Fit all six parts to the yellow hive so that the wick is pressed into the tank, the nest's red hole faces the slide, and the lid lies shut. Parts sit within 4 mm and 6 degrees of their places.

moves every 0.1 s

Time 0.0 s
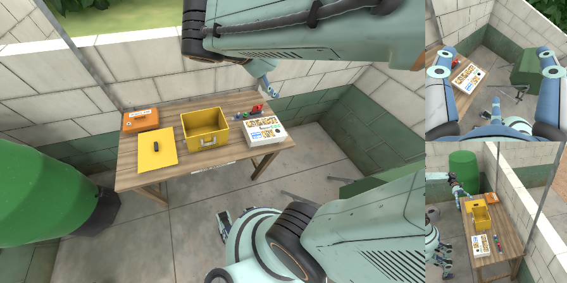C557 R544550346579542544545506411142t500418647i571541647m429541647e551503254

hold
B501501500
B502504500
B505509500
B507513500
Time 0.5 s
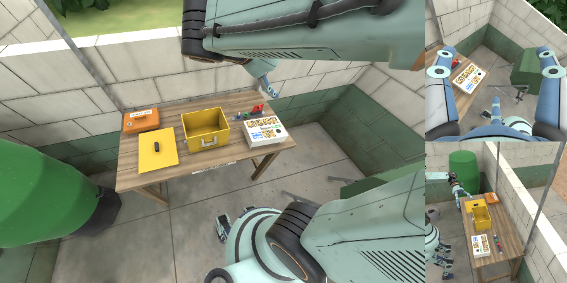C557 R544550346579543544545506411142t500418647i571541647m429541647e550503254

B510517500
B512521500
B514524500
B515527500
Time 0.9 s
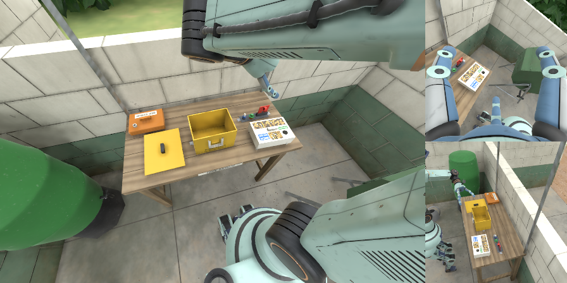C557 R544550346579543544546506411142t500418647i571541647m429541647e551503254

B517531500
B518533500
B520535500
B520535499
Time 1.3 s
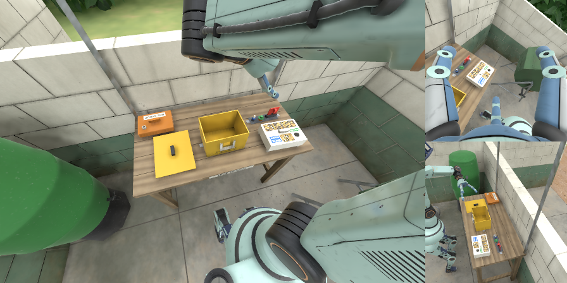C557 R545550346579542544545506411142t500418647i571541647m429541647e551503254

B521537499
B521538500
B521538500
B521537500
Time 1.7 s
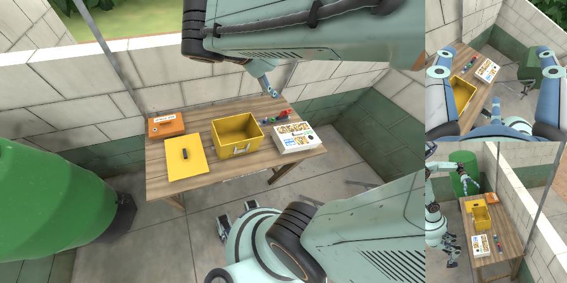C557 R544550346579542544545506411142t500418647i571541647m429541647e551503254

B520536500
B520535500
B519533500
B518531500
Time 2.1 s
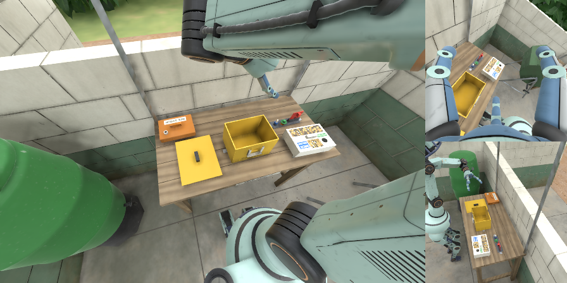C557 R544550346579542544545506411142t500418647i571541647m429541647e551503254

B515527500
B513524500
B511521500
B510517500
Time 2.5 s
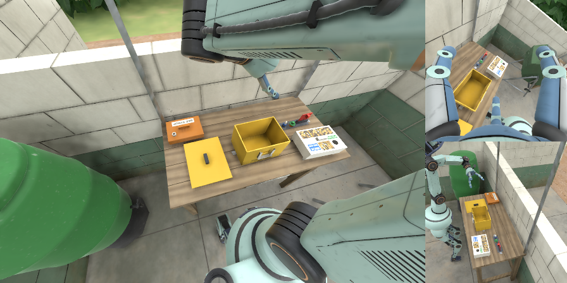C557 R544550346579542544545506411142t500418647i571541647m429541647e551503254

B508513500
B505509500
B503505500
hold
